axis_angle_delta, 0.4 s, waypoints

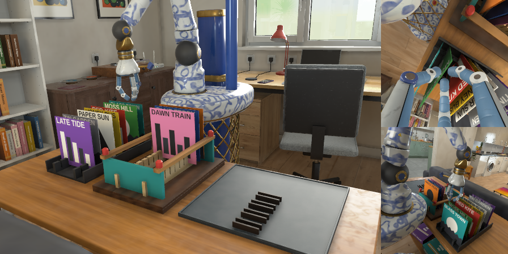R 340 -92 237, -6 1 -100, 100 1 -6, 16, tips 0 -16 147, 14 8 147, -14 8 147. Base. Camera 1295 792 502, -80 -52 -30, -53 85 -4

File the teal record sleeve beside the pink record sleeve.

position: -2.8 -6.6 -1.1; rotation: -0.76 -0.20 -0.62 1.1; gripper: 1.5; thumb: 0.0 0.0 0.0; index: 0.0 0.0 0.0; middle: 0.1 0.0 -0.1
base: 0.0 0.0 0.0
